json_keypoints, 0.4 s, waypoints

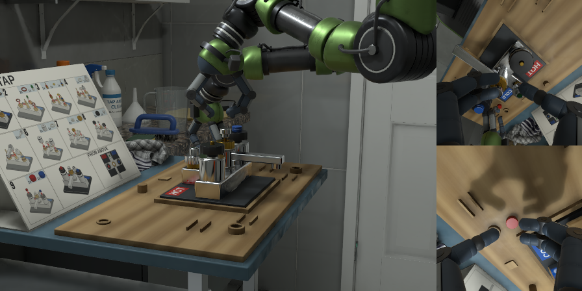R 579 -157 47, 0 0 -100, -88 47 0, 26, tips 0 -22 129, 12 21 130, -12 21 130. L 469 46 181, 0 -1 -100, 82 57 -1, 26, tips 0 22 129, 12 -21 131, -12 -21 130. Base. Camera 52 1174 379, 34 -92 -21, -94 -35 0
{"right": {"points": [578.8, -156.6, 166.8, 599.3, -168.0, 46.9, 558.6, -146.2, 46.8], "thumb": [0.0, -22.1, 129.0], "index": [11.5, 21.2, 130.4], "middle": [-11.5, 21.2, 130.5]}, "left": {"points": [469.1, 47.1, 301.2, 487.8, 59.4, 181.1, 450.1, 33.3, 181.3], "thumb": [0.0, 21.9, 129.2], "index": [11.5, -20.9, 130.9], "middle": [-11.5, -21.1, 130.5]}, "base": [0.0, 0.0, 0.000]}

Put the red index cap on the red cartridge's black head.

{"right": {"points": [580.3, -151.3, 165.4, 600.5, -162.6, 45.4, 559.6, -141.0, 45.4], "thumb": [0.0, -21.5, 128.7], "index": [11.5, 21.2, 130.1], "middle": [-11.5, 21.3, 130.4]}, "left": {"points": [452.3, 215.9, 341.7, 468.7, 231.9, 221.8, 435.3, 201.3, 221.7], "thumb": [0.0, 22.1, 129.3], "index": [11.5, -21.0, 130.8], "middle": [-11.5, -21.2, 131.1]}, "base": [0.0, -0.1, 0.000]}
